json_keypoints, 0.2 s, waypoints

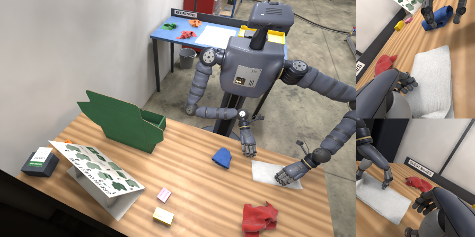R 384 135 66, 30 32 -90, 90 21 38, 40, tips 15 19 124, 21 75 125, 4 75 125, -12 75 122, -28 77 109. L 450 326 17, 4 -4 -100, -62 78 -6, 70, tips 15 0 123, 21 -86 126, 4 -84 126, -13 -84 122, -28 -86 110. Base. Camera 1003 -134 962, -62 -18 -76, -30 95 2
{"right": {"points": [347.8, 97.0, 174.3, 356.4, 128.9, 55.1, 410.9, 141.8, 77.8], "thumb": [15.0, 19.2, 124.2], "index": [20.8, 74.8, 125.0], "middle": [4.2, 74.5, 125.0], "ring": [-12.0, 75.1, 121.7], "little": [-27.7, 77.0, 109.1]}, "left": {"points": [444.9, 331.4, 136.7, 422.4, 361.3, 14.2, 477.8, 291.1, 19.7], "thumb": [14.5, 0.0, 123.1], "index": [20.7, -85.6, 125.7], "middle": [3.7, -83.9, 125.6], "ring": [-12.8, -83.9, 121.8], "little": [-27.6, -85.7, 109.6]}, "base": [0.0, 0.0, 0.000]}

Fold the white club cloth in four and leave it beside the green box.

{"right": {"points": [347.9, 97.4, 174.5, 356.5, 129.2, 55.2, 411.0, 142.1, 77.8], "thumb": [14.8, 19.3, 124.2], "index": [21.2, 74.6, 124.8], "middle": [4.2, 75.4, 124.8], "ring": [-12.0, 75.1, 121.6], "little": [-27.6, 77.0, 109.1]}, "left": {"points": [443.1, 334.3, 134.0, 416.0, 368.4, 11.3, 478.6, 289.2, 17.1], "thumb": [15.4, 9.3, 121.4], "index": [20.7, -86.7, 125.6], "middle": [3.7, -86.5, 125.6], "ring": [-12.8, -86.3, 121.8], "little": [-27.1, -87.9, 109.6]}}
